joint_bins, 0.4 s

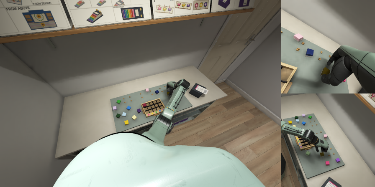R joints 61 36 68 24 -77 -40, 492 -560 83, -1 1 -100, 94 -35 -1, 25, tips 19 26 149, 20 87 150, 8 53 89, -13 48 79. Torso joints 654. Base. Camera 96 -35 826, 54 -28 -79, -46 -89 0

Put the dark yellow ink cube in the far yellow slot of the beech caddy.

130 135 107 130 141 122 56 128 128 128 128 128 128 128 128 128 128 128 128 128 128 128 128
